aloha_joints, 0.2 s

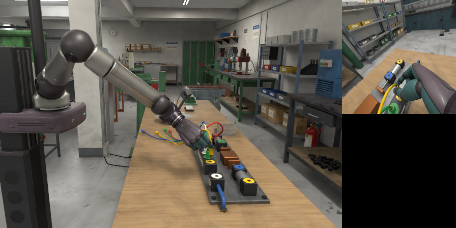R joints 48 66 53 95 43 -44 -9, 705 -137 122, 67 29 -69, 33 -94 -7, 0, tips 15 37 124, 16 56 126, 6 45 63, -10 42 56, -22 42 51. Torso joints 770. Base. Camera 604 -1061 450, -4 97 -22, 100 5 1
[0.834, 1.147, 0.919, 1.666, 0.758, -0.769, -0.160, 0.00, 0.015, 0.037, 0.124, 0.016, 0.056, 0.126, 0.006, 0.045, 0.063, -0.010, 0.042, 0.056, -0.022, 0.042, 0.051, 0.770, 0.000, 0.000, 0.000]

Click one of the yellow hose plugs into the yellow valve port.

[0.835, 1.147, 0.920, 1.667, 0.758, -0.768, -0.161, 0.01, 0.016, 0.049, 0.120, 0.018, 0.043, 0.121, 0.006, 0.045, 0.063, -0.011, 0.042, 0.057, -0.021, 0.041, 0.052, 0.770, 0.000, 0.000, 0.000]
